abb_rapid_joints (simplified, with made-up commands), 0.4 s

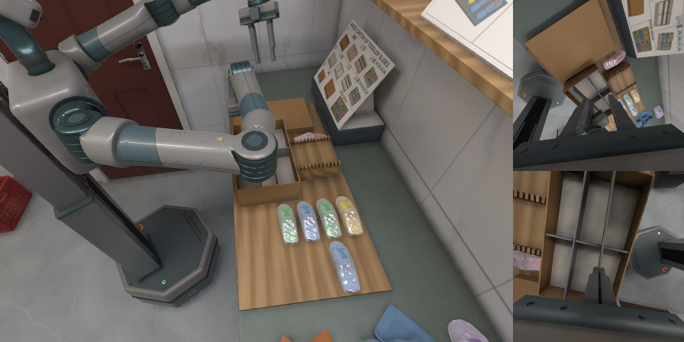R joints 85 50 -83 117 -92 94 3, 537 -251 969, 0 0 -100, -90 43 0, 3. L joints 105 -9 -86 36 -61 93 -95, 695 -164 1189, -14 -37 -92, 61 -77 21, 48. Torso joints 720. Base. Camera 169 -900 1631, 33 56 -76, 81 -58 -8
T_ROB_R: MoveAbsJ [84.6,49.8,-83.4,117.1,-92.4,93.6,2.5], v10, fine, tool0;
T_ROB_R: g_MoveTo 2.9;
T_ROB_L: MoveAbsJ [105.5,-8.6,-86.1,35.5,-61.3,92.9,-95.4], v10, fine, tool0;
T_ROB_L: g_MoveTo 47.9;
Set_torso [719.5];
Set_base [0.0,0.0,0.0];

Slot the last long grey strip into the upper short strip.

T_ROB_R: MoveAbsJ [81.9,49.9,-84.3,116.2,-95.1,91.7,6.1], v80, fine, tool0;
T_ROB_R: g_MoveTo 0.0;
T_ROB_L: MoveAbsJ [105.5,-8.6,-86.1,35.6,-61.3,92.9,-95.4], v10, fine, tool0;
Set_base [0.0,0.1,0.0];
